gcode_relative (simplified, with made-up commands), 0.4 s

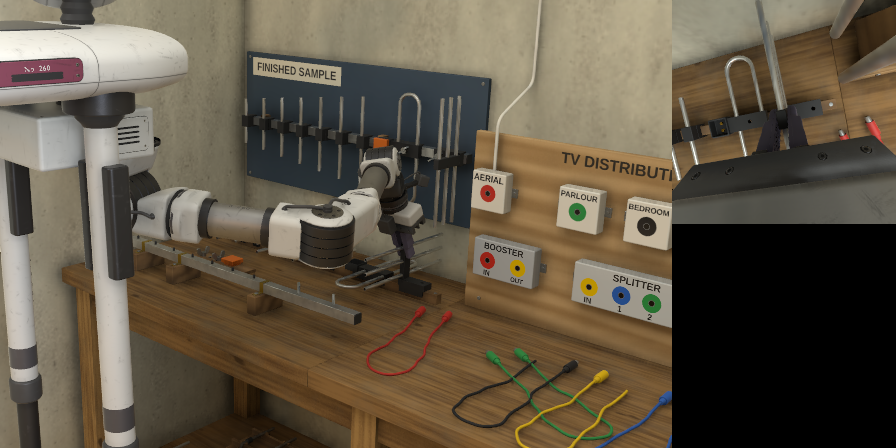R 836 -146 98, 42 2 -91, 5 -100 0, 12. Base. Camera -581 -1287 665, 70 66 -27, 69 -72 3

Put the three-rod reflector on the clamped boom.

G91 G1 X-2.9 Y-0.3 Z20.1 A0.0 B0.0 C0.0 S0.3
